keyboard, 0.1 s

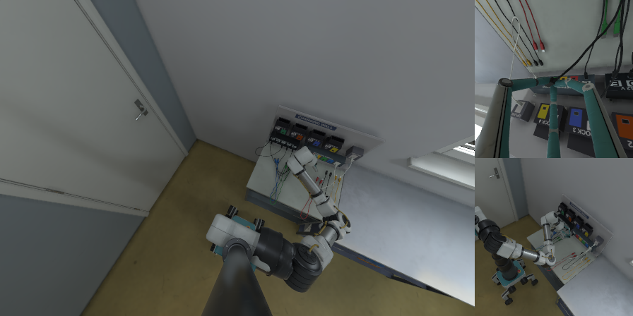R 504 978 412, 55 82 19, -30 -2 95, 4, tips 0 -16 196, 0 3 199, -5 2 200. Base. Camera 1942, 0 91 42, 100 0 0

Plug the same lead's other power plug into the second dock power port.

> a11 r5 w9 q4 z78 thumb 0 -4 3 index 3 2 5 middle -2 1 4
